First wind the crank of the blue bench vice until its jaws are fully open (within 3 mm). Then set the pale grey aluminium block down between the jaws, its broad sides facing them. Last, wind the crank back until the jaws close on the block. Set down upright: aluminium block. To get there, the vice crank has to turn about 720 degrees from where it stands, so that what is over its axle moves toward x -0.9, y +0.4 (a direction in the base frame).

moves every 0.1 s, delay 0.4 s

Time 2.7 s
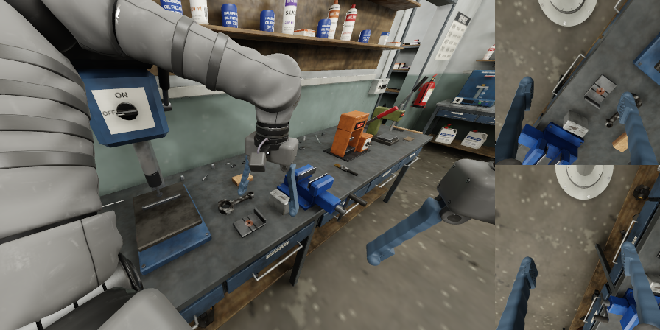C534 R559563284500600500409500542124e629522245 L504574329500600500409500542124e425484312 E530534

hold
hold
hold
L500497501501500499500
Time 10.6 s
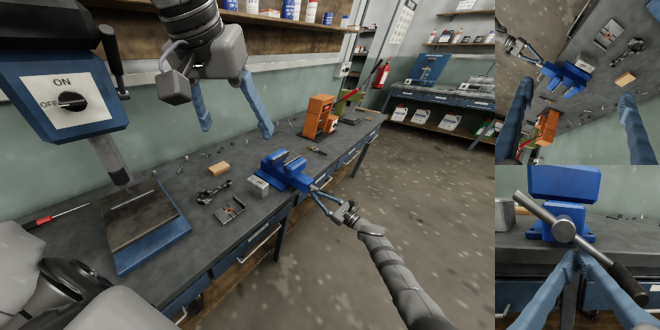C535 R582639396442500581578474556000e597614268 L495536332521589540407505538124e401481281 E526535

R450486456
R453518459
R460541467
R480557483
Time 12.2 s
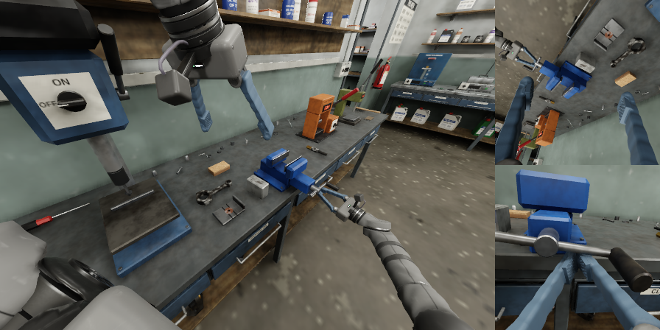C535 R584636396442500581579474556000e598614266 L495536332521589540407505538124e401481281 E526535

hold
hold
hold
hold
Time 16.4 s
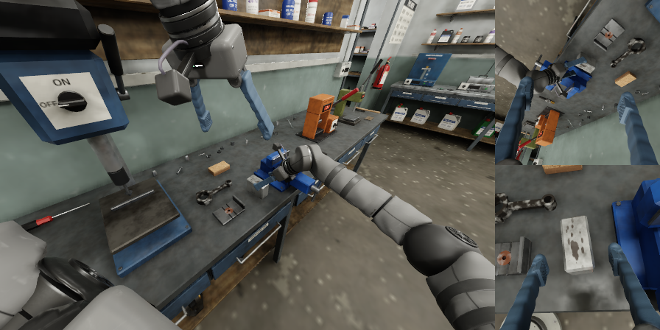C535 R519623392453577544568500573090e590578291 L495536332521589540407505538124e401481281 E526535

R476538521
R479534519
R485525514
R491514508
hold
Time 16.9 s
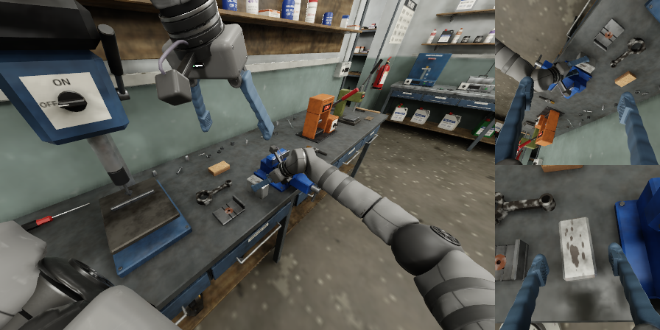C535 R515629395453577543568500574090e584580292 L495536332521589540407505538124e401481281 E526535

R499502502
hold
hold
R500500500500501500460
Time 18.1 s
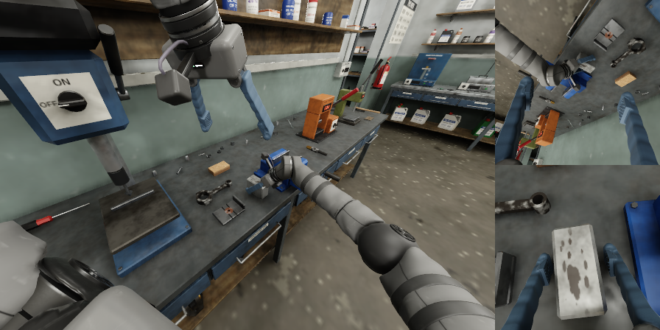C535 R509639401453577544568500573064e571583295 L495536332521589540407505538124e401481281 E526535

R500500500500500500490
R500499499500501500490
R501497499500503500490
R502494498500506500500
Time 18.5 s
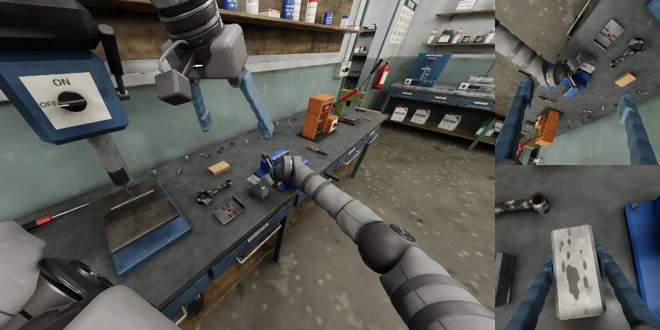C535 R509639401453577544568500573049e571583295 L495536332521589540407505538124e401481281 E526535

R503492497500512500500
R504491497500518500500
R505491496500521500500
R505492495500523500500
R507492493500523500500
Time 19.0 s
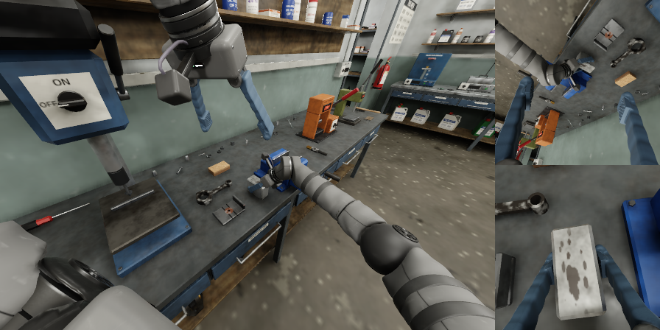C535 R509639400455577546571500570049e572583294 L495536332521589540407505538124e401481281 E526535

R507492492500524501500
R508494492500524501500
R508496493500524501500e499490503
R507497493500524500500e495484506
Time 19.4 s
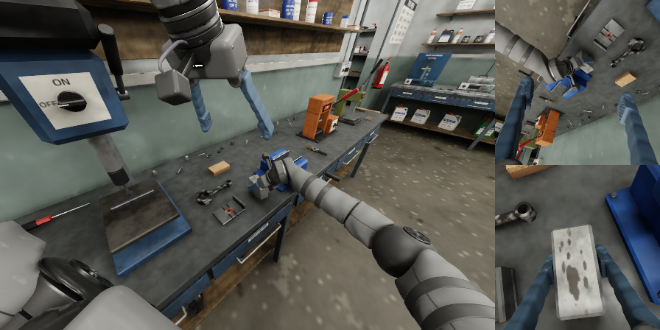C535 R511637399468577555586499551049e577583293 L495536332522589540407505538124e401481281 E526535

R506497493500524500500e491479508
R507499493500524500500e488477508
R507499493500524500500e484477509
R507500493500524500500e480477509
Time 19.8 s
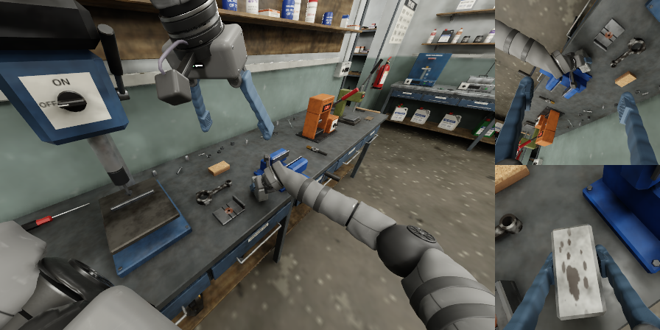C535 R514636397483576562597500526049e579582293 L495536332521589540407505538124e401481281 E526535

R506501493500523500500e477478508
R505503495500518500500e480483506
R504504496499512500500e485488504
R502503497499506500500e492493502
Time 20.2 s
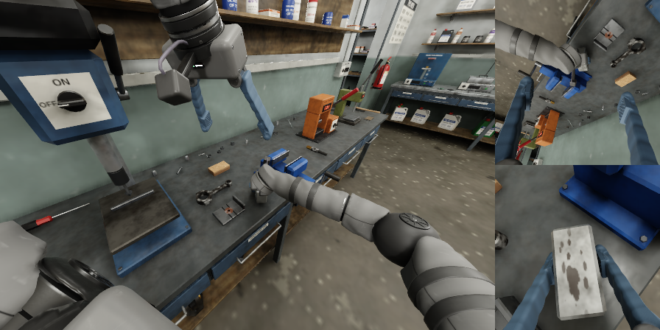C535 R516636395501576565600500499049e576576295 L495536332521589540407505538124e401481281 E526535

R502503499500503500540e496496501
R501502499500501500540
R500501499500500500540
R500500499500500500540
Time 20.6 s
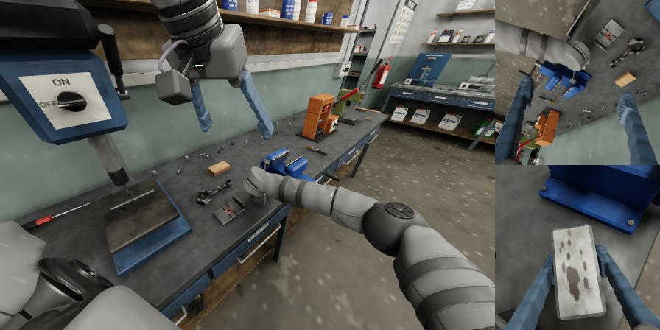C535 R517638393514576563598500479049e570570297 L495536332521589540407505538124e401481281 E526535

hold
hold
hold
hold
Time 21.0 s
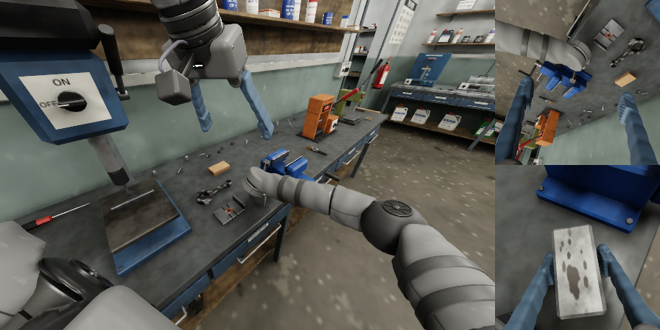C535 R517638393514576563597500478070e569569298 L495536332521589540407505538124e401481281 E526535

R498488494e504483501
R497473487e508469502
R496453481
R496445479499499500500
R498455485498493501500
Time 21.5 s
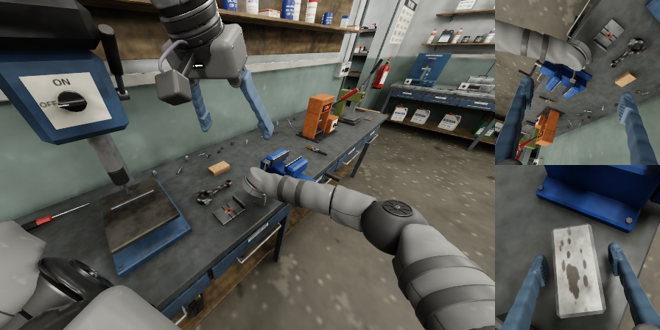C535 R518638393515576563597500478089e569569298 L495536332521589540407505538124e401481281 E526535

R501473491497486501500
R503489497497480502500
R503496499497477502500
R502498500497476503500
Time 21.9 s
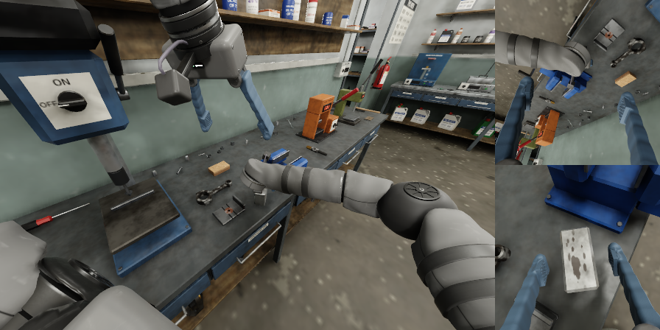C535 R516622387513576563598500480089e574555298 L495536332522589540407505538124e401481281 E526535

R501499500497475502500
R500499500497475502500
R500500500498475502535
R500499500498475501500
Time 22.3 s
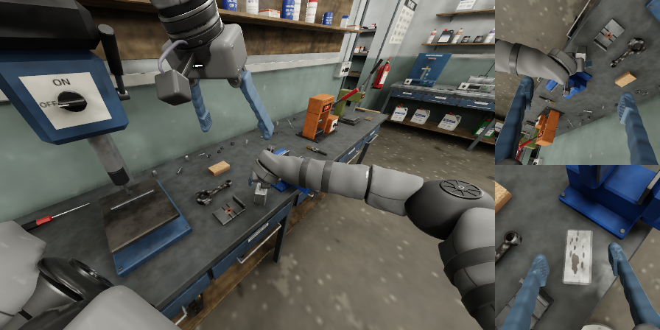C535 R517619386499579562600501500089e582554296 L495536332522589540408505538124e401481281 E526535

R501501500499475501500
R501501500500474501500
R502502500501474501500
R503501500502475501500
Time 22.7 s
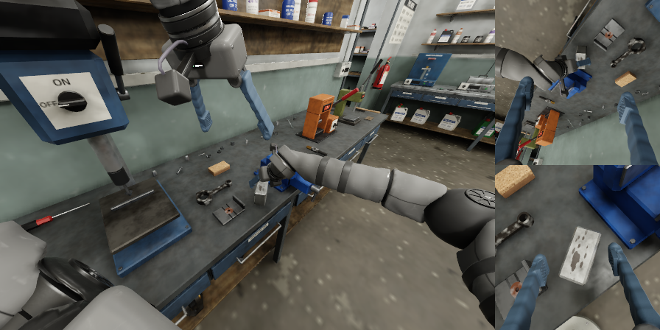C535 R517619386481580556596504528089e590557293 L495536332522589540408505538124e401481281 E526535

R504502499503475500500
R505502499504475500500
R507503499505475500500
R508504499506475500500
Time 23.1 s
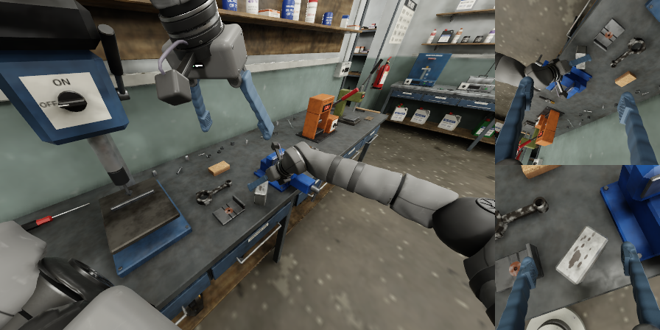C535 R517620386465580548584504554124e594560291 L495536332521589540407505538124e401481281 E526535

R509503499507476500500
R511504498507476500500
R512503499507476500500
R512504499507479499500
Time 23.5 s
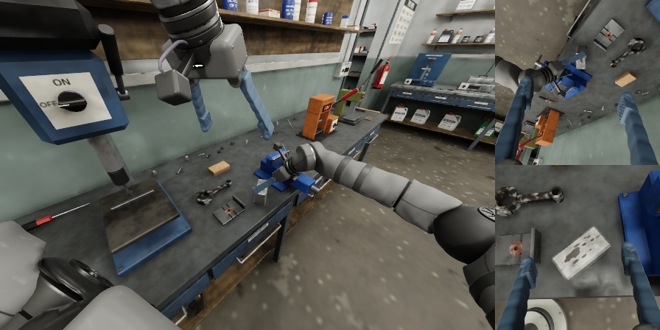C535 R519620385452579539565502576124e596564290 L495536332521589540407505538124e401481281 E526535

R510503499506482499500
R507502499
R504501499502494500500
hold
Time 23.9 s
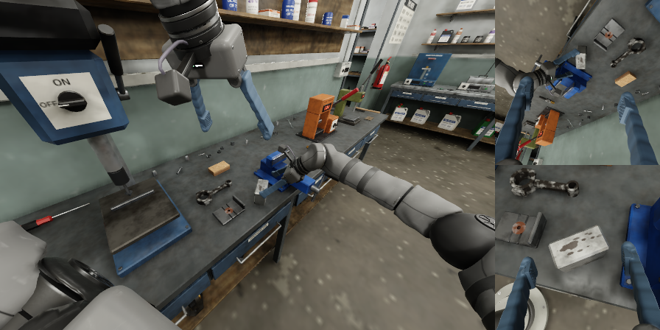C535 R523622385443576531542495591124e597568290 L495536332521589540407505538124e401481281 E526535

R500500500
hold
hold
R491511504501501499500
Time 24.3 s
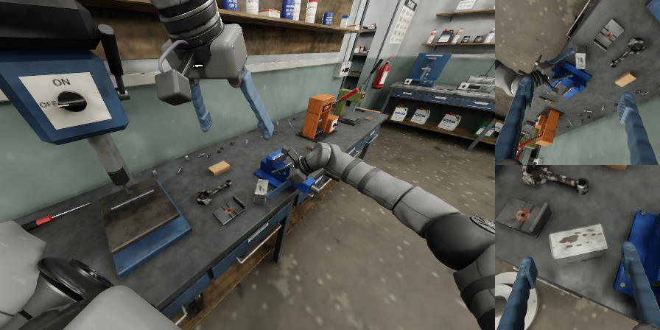C535 R525622385439575527530491595124e596570290 L495536332521589540407505538124e401481281 E526535

R482523509502502499500
R472536513
R468539515
R472534513
R479525510
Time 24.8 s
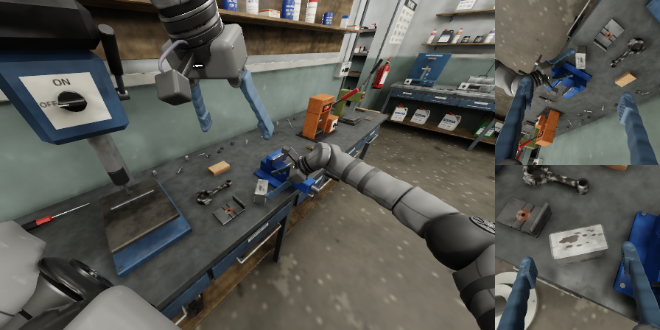C535 R524624385440575527530490595124e594571291 L495536332521589540407505538124e401481281 E526535

R489514506
R495507503
hold
hold
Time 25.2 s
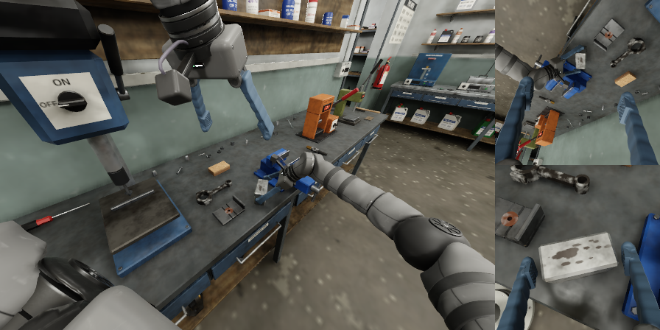C535 R515634389440575528531489594124e584576293 L495536332521589540407505538124e401481281 E526535

hold
R500500500500500500460
R500500500500500500460
R500500500500500500460
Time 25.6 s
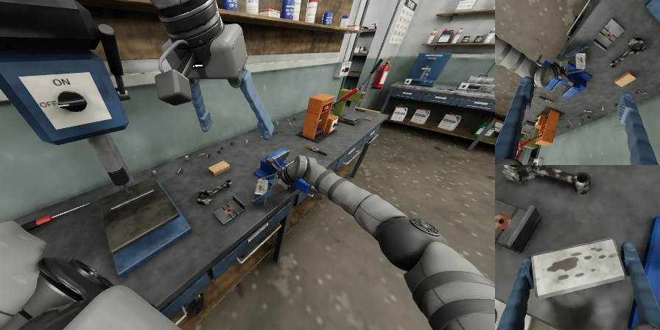C535 R512638391440575529531489594124e579578294 L495536332521589540407505538124e401481281 E526535

R500500499500500500460
R499500499500500500490
R499500499500500500490
R499499499500500500490
R499492499
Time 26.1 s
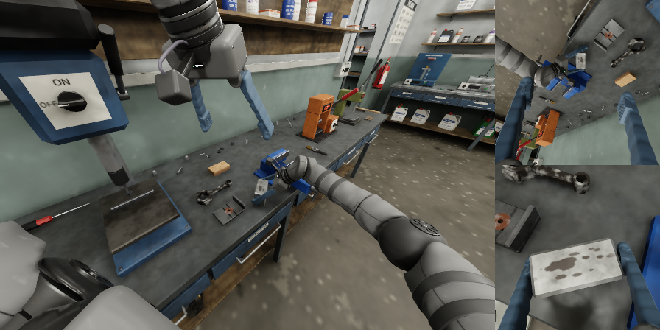C535 R513638391440575529531489594112e580578294 L495536332521589540407505538124e401481281 E526535

R499482500
R500463501
R502445503500502500500
R506434504500507500500
R508432506500512500500
R513434510500516500500
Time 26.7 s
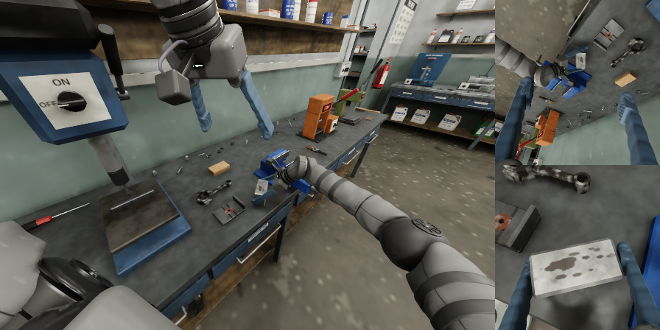C535 R512637390440575529532489594112e580578294 L495536332521589540407505538124e401481281 E526535

R516438515500519500500
R523445521500521500500
R530454527500521501500
R538465534500521500500
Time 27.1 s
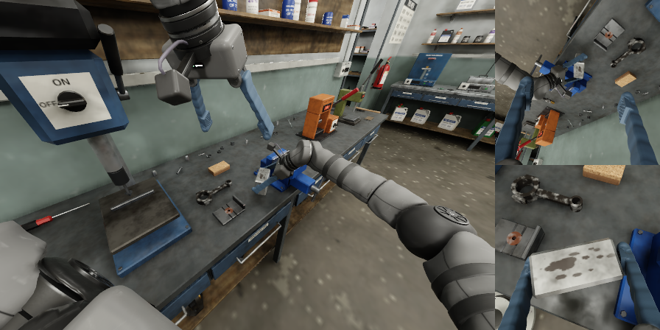C535 R514619392443575533538489592112e585567294 L495536332522589540407505538124e401481281 E526535

R543476539501521500500
R546486542501519500500
R546494542501517500500
R541498537500514500500
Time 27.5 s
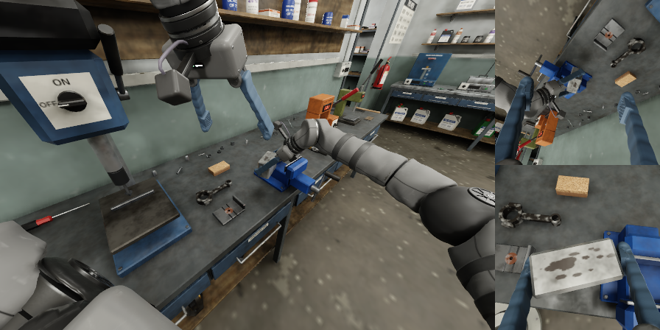C535 R520601398451575545557489581112e588555294 L495536332521589540407505538124e401481281 E526535

R532501529500510499500
R519501517500506499500
hold
hold
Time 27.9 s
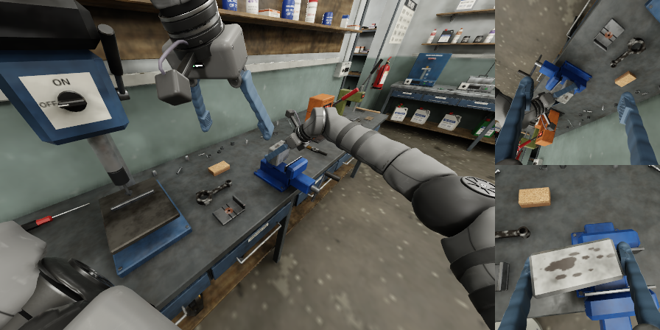C535 R535595412462575554574489567112e582552296 L495536332521589540407505538124e401481281 E526535

hold
hold
hold
hold
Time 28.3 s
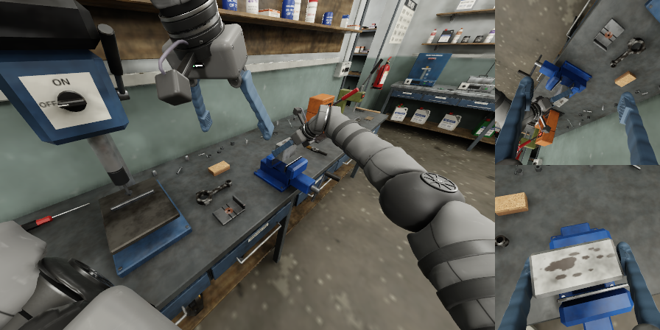C535 R543596419467575558579489560112e570552298 L495536332521589540407505538124e401481281 E526535

hold
hold
R500497499
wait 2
R501509499
R502522500499500499500
R503537500
R502543500
R501540499
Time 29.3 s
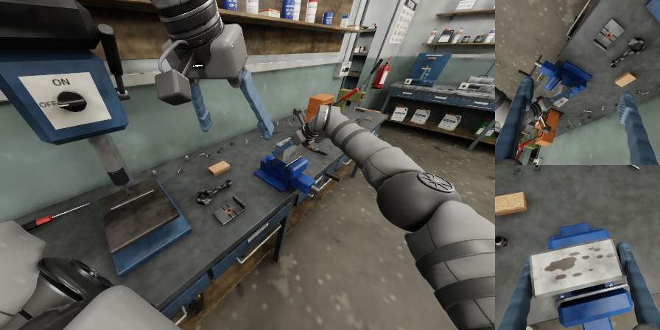C535 R543596419467575558579489560112e570552298 L495536332521589540407505538124e401481281 E526535

R501532499
R500521499
R500511499
R500505499
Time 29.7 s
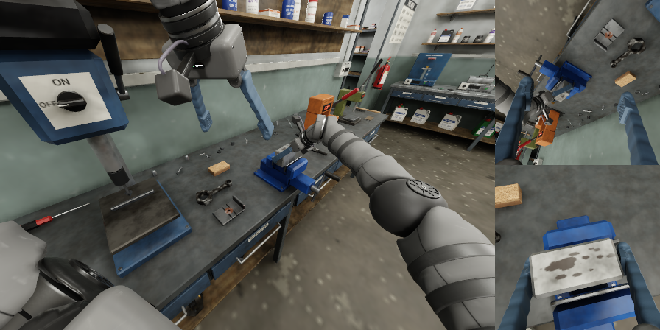C535 R543609420468575557579489560112e568560299 L495536332521589540407505538124e401481281 E526535

R499502500500500500512
hold
hold
hold
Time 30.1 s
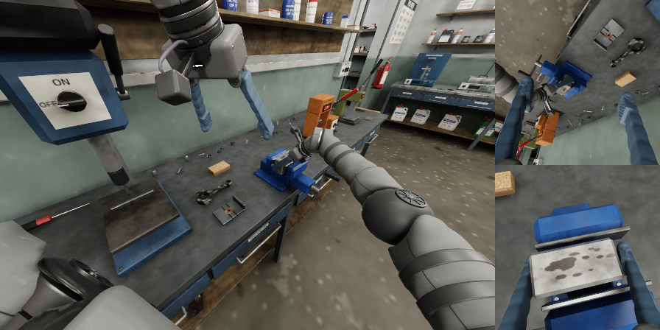C535 R543616419468575557579489560112e567563299 L495536332521589540407505538124e401481281 E526535

R501501499
hold
hold
R500501500
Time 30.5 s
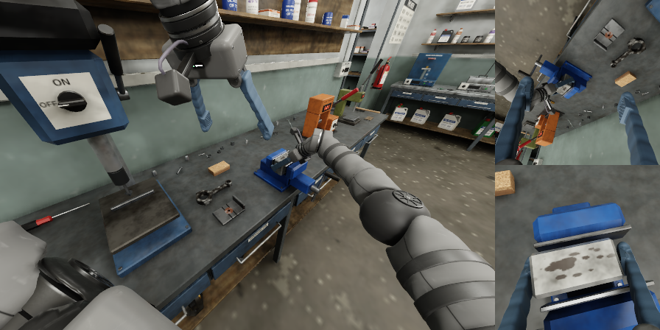C535 R543616420467575557579489560123e566563299 L495536332521589540407505538124e401481281 E526535

hold
hold
hold
hold
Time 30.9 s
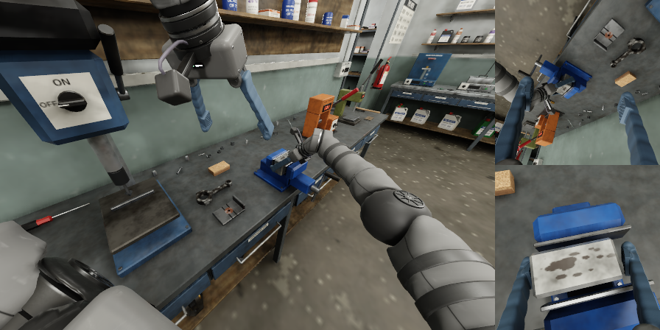C535 R543617420468575557579489560124e567563299 L495536332521589540407505538124e401481281 E526535

hold
R500489499
R501477497
R505462493
R508456486500499501500
R512465476504494502500
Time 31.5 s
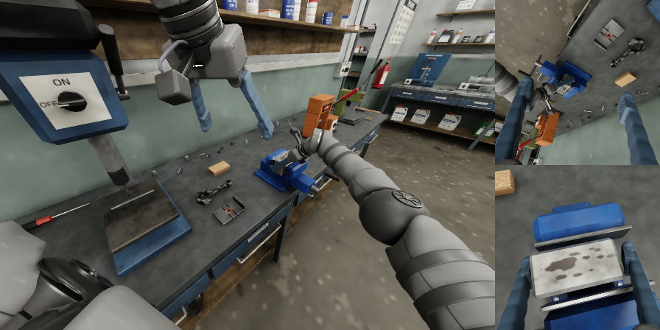C535 R543617420468575557579489560124e566563299 L495536332521589540407505538124e401481281 E526535

R516481467508489504500
R519495460511484506500
R520501456513482508500
R521502455515483509500
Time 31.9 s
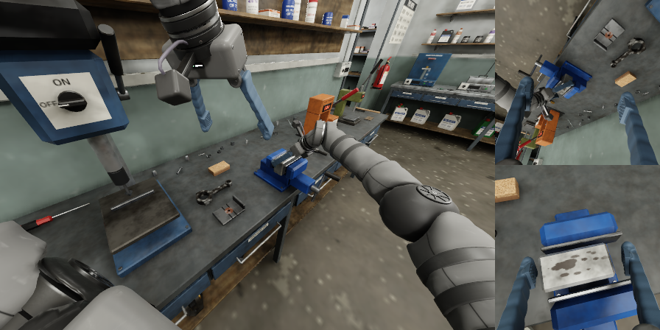C535 R544607418468575558579488560124e576558297 L495536332522589540407505538124e401481281 E526535

R523504454516484511460
R524505455517487512460
R525506456518489514460
R526507458519493515460
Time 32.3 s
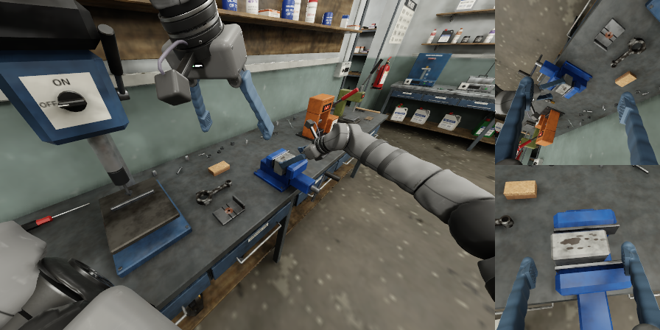C535 R550602406456567560571485569124e602561287 L495536332522589540408505538124e401481281 E526535

R528509460519496516460
R529512463519500516460
R530516466518504516460
R532523472518508515460
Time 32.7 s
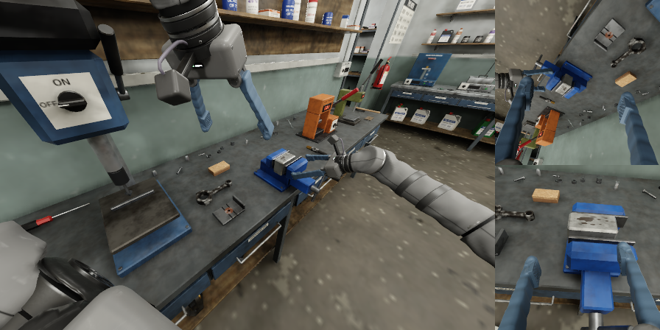C535 R557604392439549562562480576101e621576271 L495536332522589540408506538124e401481281 E526535

R534528478516511514463
R533533488513513512500
R527533498510512509500
R513525511507509505500
